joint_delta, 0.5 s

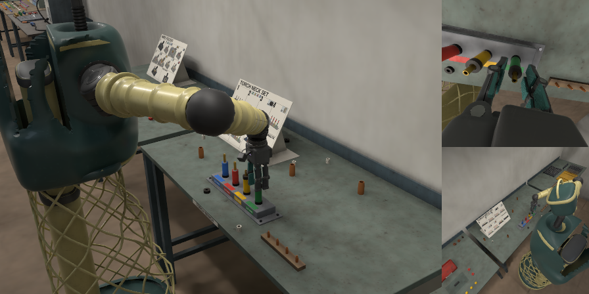R joints 121 73 36 129 81 66 -126, 517 -382 121, 0 0 -100, 0 -100 0, 40. Torso joints 795. Base. Camera -130 -1696 957, 33 84 -43, 92 -39 -5

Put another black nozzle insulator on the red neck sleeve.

R496498498498496495501500 T538 B500500500
